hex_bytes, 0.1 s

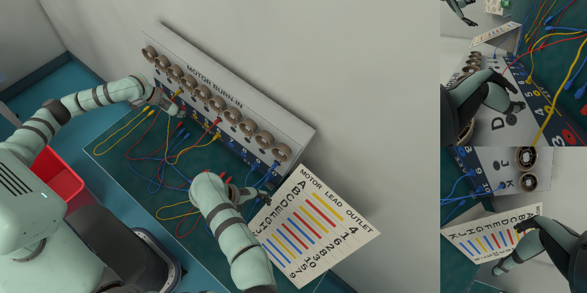R 124 790 196, 36 82 -45, 78 0 62, 81, tips 13 -10 103, 18 89 104, 3 90 105. L -114 894 600, 41 82 41, -75 4 66, 12, tips 13 -22 105, 13 -57 106, 5 -37 63. Base. Camera 1075, 3 89 45, 100 -4 0

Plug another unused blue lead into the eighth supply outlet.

7FD8028058008008000008008008008008008008008008008997E28C07EB7F780CDB3800800800800800800800800800800800800
